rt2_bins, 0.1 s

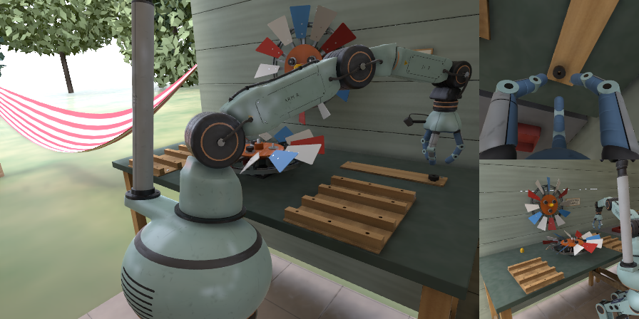R 571 -346 76, 0 1 -100, 98 -18 0, 43, tips 0 -30 146, 26 15 146, -26 15 146. Base. Camera -472 -474 390, 70 64 -31, 66 -75 -6

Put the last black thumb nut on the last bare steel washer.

0 128 128 123 128 128 128 177 128 128 128 128 128 128 128 128 128 128 128 128
